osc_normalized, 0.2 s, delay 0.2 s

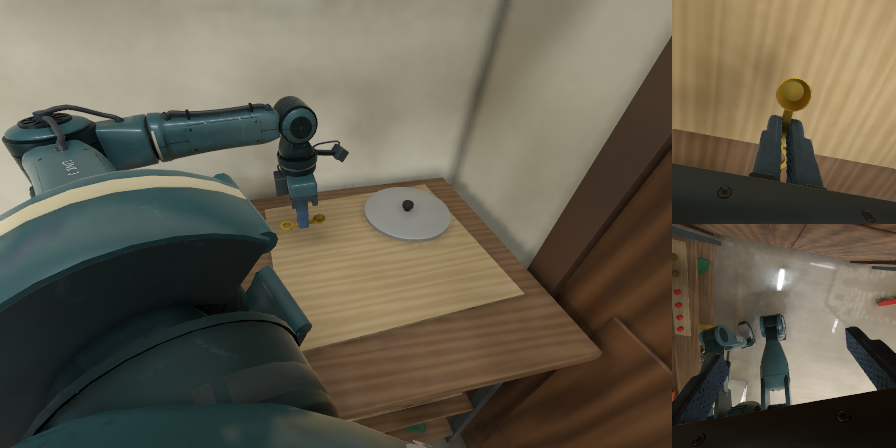R 338 -239 251, 0 0 -100, 1 -100 0, 110. L 292 501 90, 0 1 -100, -35 -94 0, 7. Base. Head 55 40. Camera 77 70 484, 43 63 -65, 82 -57 0

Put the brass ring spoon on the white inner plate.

[0.000, 0.000, 0.000, 0.000, 0.000, 0.000, -1.00, -0.228, 0.196, 0.040, 0.002, 0.004, -0.016, 1.00, 0.000, 0.000, 0.000, 0.000, 0.000]
